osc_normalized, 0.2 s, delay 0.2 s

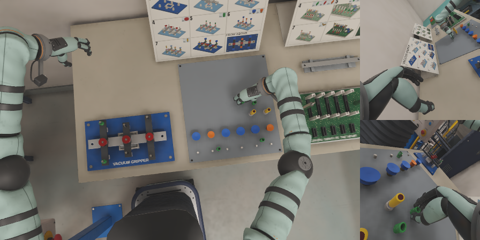R 517 -399 21, 0 0 -100, 0 100 0, 9, tips 13 28 105, 20 51 106, 5 50 106. L 662 122 296, 0 0 -100, -49 87 0, 50, tips 13 -8 105, 20 -71 106, 5 -71 106. Base. Camera 308 -125 1042, 17 -2 -99, -15 -99 0

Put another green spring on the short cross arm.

[0.000, 0.000, 0.000, 0.000, 0.000, 0.000, 1.00, 0.006, 0.039, -0.011, -0.005, -0.011, -0.005, 0.000, -0.006, -0.006, 0.000, 0.000, 0.000, 0.000, 0.000, 0.000, -0.24, 0.000, 0.000, 0.000, 0.000, 0.000, 0.000, 0.000, 0.000, 0.000, 0.000, 0.000, 0.000]
